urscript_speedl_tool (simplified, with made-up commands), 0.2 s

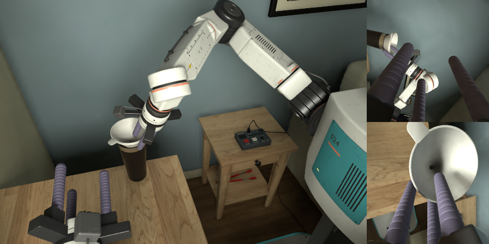R -121 549 588, -37 90 24, -74 -44 51, 36. L -187 398 317, -25 -3 97, -47 -87 -15, 70. Camera 740, 0 64 77, 100 0 0

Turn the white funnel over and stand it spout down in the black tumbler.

right: speedl(in_tool([-0.002, 0.008, -0.007, 0.00, 0.00, 0.00]), a=5)
right: rq_move(177)
left: speedl(in_tool([0.000, 0.000, 0.000, 0.00, 0.00, 0.00]), a=5)
left: rq_move(102)
